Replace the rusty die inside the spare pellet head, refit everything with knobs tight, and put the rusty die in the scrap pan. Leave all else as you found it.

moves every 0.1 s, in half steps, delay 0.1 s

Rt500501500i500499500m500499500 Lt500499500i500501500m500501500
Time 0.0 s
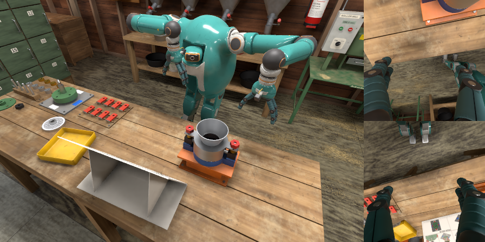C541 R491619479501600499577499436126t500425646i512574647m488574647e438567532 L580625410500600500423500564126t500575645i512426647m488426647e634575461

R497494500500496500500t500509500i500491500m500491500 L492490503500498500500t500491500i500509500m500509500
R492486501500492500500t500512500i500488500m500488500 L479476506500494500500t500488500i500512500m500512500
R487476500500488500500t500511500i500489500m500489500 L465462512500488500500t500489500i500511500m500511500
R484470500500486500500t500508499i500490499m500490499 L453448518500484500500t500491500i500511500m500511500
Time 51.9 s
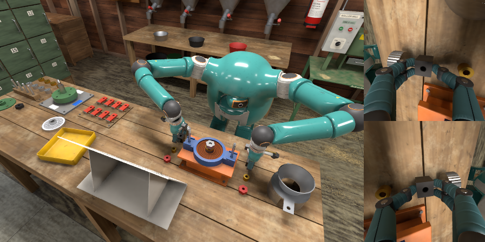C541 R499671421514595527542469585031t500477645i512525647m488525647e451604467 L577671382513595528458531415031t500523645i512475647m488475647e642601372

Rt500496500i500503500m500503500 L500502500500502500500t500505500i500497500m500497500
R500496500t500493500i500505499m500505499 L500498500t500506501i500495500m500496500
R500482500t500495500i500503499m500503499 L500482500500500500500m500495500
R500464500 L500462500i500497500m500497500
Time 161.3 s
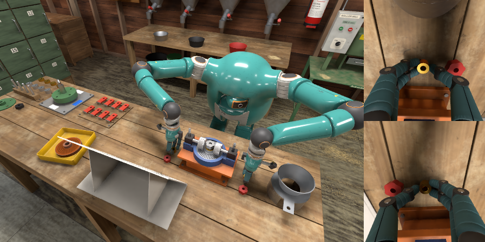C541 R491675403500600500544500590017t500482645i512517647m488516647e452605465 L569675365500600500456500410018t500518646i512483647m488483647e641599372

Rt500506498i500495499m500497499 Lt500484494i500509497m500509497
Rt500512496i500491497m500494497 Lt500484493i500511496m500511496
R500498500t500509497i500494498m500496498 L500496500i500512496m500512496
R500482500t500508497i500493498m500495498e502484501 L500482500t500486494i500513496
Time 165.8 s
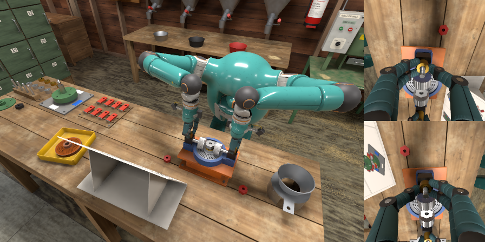C541 R509640395500600500544500590014t500484645i512516646m488514646e464588454 L551641374500600500456500410014t500515645i512483646m488484646e625584376

Rt500499500i500502500m500502500 L500500500500502500500t500501500i500498500m500498500
R500500500500502500500t500498500i500503500m500503500 Lt500502500i500497500m500497500
Rt500497499i500504499m500504499 Lt500503500i500496500m500496500
R499498502t500492500i500508500m500509500 L503498497t500509500i500492500m500492500
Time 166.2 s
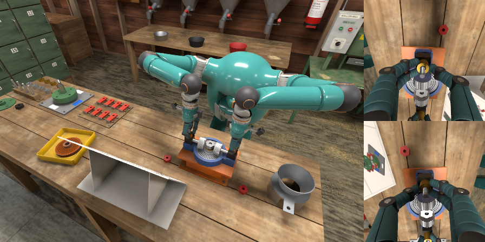C541 R509640395500600500544500590018t500482645i512518647m488516646e464588454 L551641374500600500455500411018t500517645i512482646m488483646e625584376

R495496503t500485500i500514500m500516500 L518492492t500517500i500484500m500484500
R490494505 L534484485t500523500i500478500m500477500
R485494508i500508500 L554476478t500527500i500474500m500473500
R481492510i500503500m500504500 L567474471500502500500t500528500i500472500m500472500
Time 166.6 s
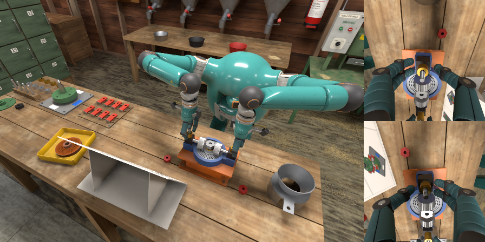C541 R508640395500600500545500589038t500472645i512528647m488527646e463588455 L554640373500600500455500411040t500529645i512471647m488472646e629584376

R478490510 L567480471500520500500t500528500i500476500m500473500e562498508
R475490513 L560488473500542500500t500526500i500476500m500475500e553500509
R471490515 L556494472498558499500
R468490515500498500500 L559498472500568497500t500508499i500490499
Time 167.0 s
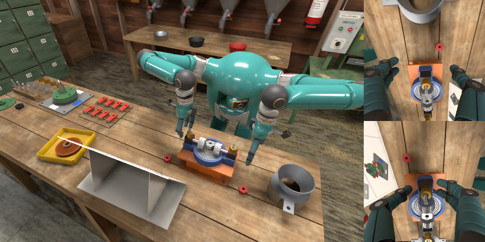C541 R503637398500600500545500589049t500466645i512533647m488533646e461587459 L569634366499600500441500419114t500567646i512436647m488434647e642583378

R467494514 L560498470501570498500t500502499
R467502511 L560498470500570500500
R469510505 L560500470500570500500i500499500
R472516502 L560500470500570500500
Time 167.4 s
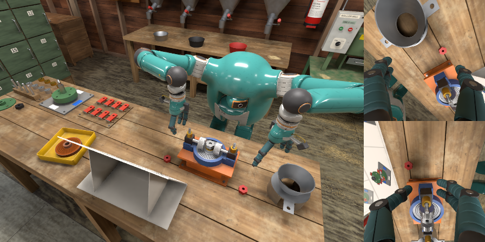C541 R497636401500600500544500590049t500466645i512533647m488533646e457588464 L580634360500600500412500453126t500574646i512427647m488426647e653587379

R477520499 L557500470498572499500
R483520498 L552500474498572499500e532504515
R486520498e497502503 L544502480500570500500
R487516497 L534506485500566500500
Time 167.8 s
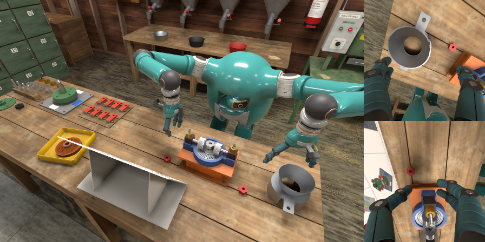C541 R491640401500600500544500590049t500466645i512533647m488533646e455591466 L595634353500600500401500512126t500575645i512426647m488426647e662590382

R490512496 L533520483500544500500
R491516498 L534534482500518500500
R491512498 L525534487
R493508499 L511530496
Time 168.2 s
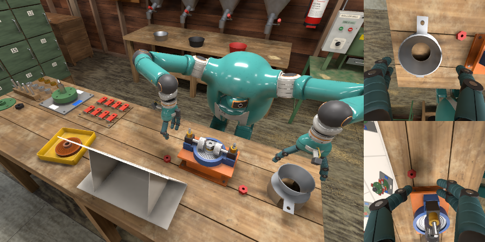C541 R488644400500600500544500590049t500466645i512533647m488533646e454591467 L602638349499600500410499544126t500575645i512426647m488426647e667592384

L503518500
hold
hold
L500510500
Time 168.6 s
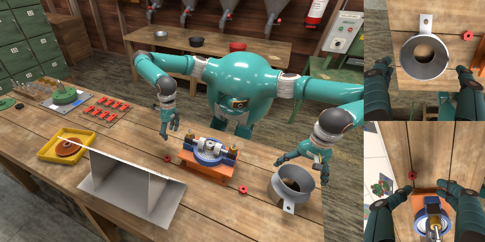C541 R487645400500600500544500590049t500466645i512533647m488533646e454592467 L604642349500600500410500544126t500575645i512426647m488426647e669593385

L498520499
L498526499500502500500
L500526500
L502526501
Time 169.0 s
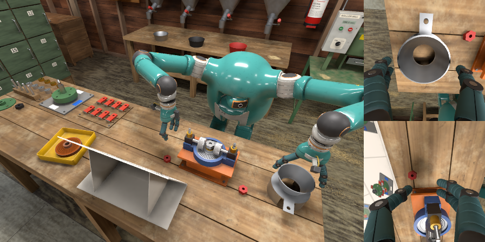C541 R487645400500600500544500590049t500466645i512533647m488533646e454592467 L604646349500600500410500544126t500575645i512426647m488426647e669594384

L500524500
L500520500
L500516500
L500508500
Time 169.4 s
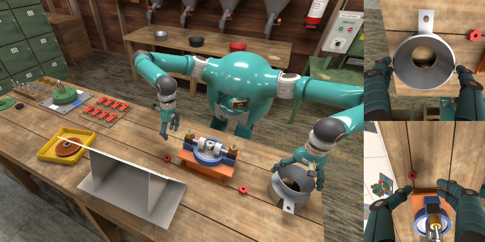C541 R487645400500600500544500590049t500466645i512533647m488533646e454592467 L604651349500600500411500545126t500575645i512426647m488426647e670596384

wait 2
Lt500494500i500505500m500505500
L500500500
Lt500495500i500505500
Lt500496500i500504500m500503499
Li500504499m500504499
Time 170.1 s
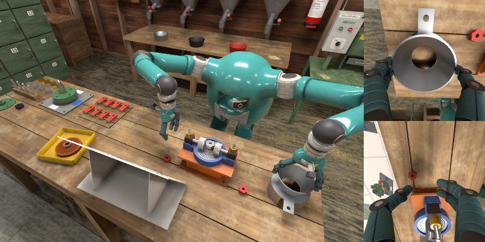C541 R487645400500600500544500590049t500466645i512533647m488533646e454592467 L604652349500600500411500545120t500569645i512432647m488432647e670596384

Lt500502501i500504500m500504500
Lt500501500i500501500m500501500
Lt500489503i500507502m500507502
Lt500476503i500515503m500515503
Lt500468503i500522503m500522503
L500490500i500522503m500522503
L500472500t500471502i500524503m500524503
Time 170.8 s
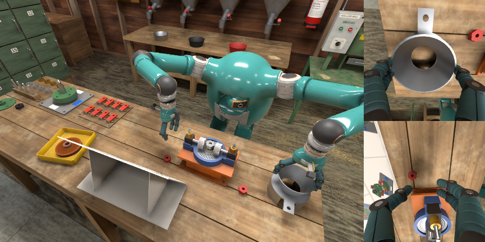C541 R487645400500600500544500590049t500466645i512533647m488533646e454592467 L604652349499600500411499545113t500566646i512435647m488435647e670596384

R500500500 L500448500t500471502
L499426502
L499410502
L498400499e482470500
